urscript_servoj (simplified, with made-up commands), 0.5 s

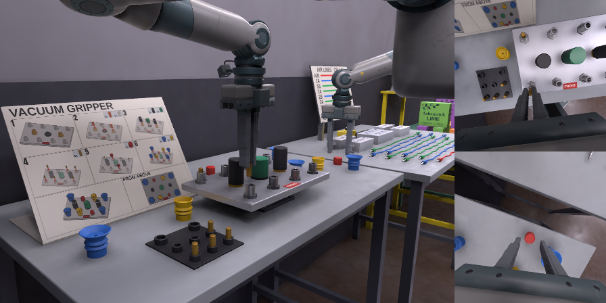R joints 68 72 -93 107 -104 70 -65, 490 -473 54, 0 0 -100, -98 -21 0, 52. L joints 88 42 -107 139 75 -79 99, 394 172 145, 0 0 -100, 0 -100 0, 10. Torso joints 822. Base. Camera -118 797 340, 66 -72 -21, -74 -68 0
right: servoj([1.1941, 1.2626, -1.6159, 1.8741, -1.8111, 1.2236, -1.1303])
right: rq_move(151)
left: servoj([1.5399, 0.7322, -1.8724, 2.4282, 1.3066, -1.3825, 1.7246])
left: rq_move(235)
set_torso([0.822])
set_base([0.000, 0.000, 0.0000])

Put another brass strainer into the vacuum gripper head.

right: servoj([1.1945, 1.2629, -1.6155, 1.8736, -1.8101, 1.2240, -1.1317])
left: servoj([1.5112, 0.7218, -1.8830, 2.4161, 1.2712, -1.3737, 1.7311])
left: rq_move(255)
set_base([0.000, 0.000, -0.0003])
